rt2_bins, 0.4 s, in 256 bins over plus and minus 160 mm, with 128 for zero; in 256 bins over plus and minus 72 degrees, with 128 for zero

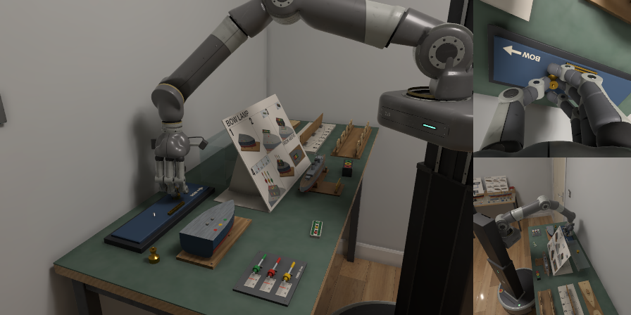R 638 -358 860, 4 7 -100, 50 86 8, 6, tips 0 -14 175, 30 0 174, 0 15 179, -30 0 174. Base. Camera 820 664 1334, -33 -88 -35, -93 36 -2

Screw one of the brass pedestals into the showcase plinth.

0 128 128 128 128 128 47 255 128 128 128 128 128 128 128 128 128 128 128 128 128 128 128
